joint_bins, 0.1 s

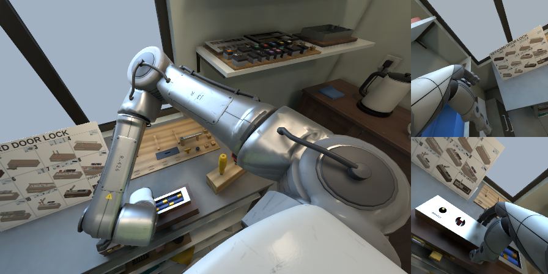R joints 95 17 -108 123 -129 90 -30, 405 -15 81, 3 1 -100, 96 -26 2, 68, tips 12 9 134, 26 93 136, 7 93 135, -11 45 64. L joints -16 86 59 129 95 -95 33, 405 514 466, 0 0 -100, -100 0 0, 104, tips 9 10 133, 25 -112 135, 7 -113 135, -11 -113 131. Torso joints 723. Base. Head -39 46. Camera 117 -47 663, 54 -44 -72, -63 -78 0

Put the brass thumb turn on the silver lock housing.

128 128 128 128 128 128 128 172 128 129 129 128 128 128 128 128 128 128 127 129 128 128 128 128 128 128 128 255 128 128 128 128 128 128 128 128 128 128 128 128 128 128 128 128 128 128
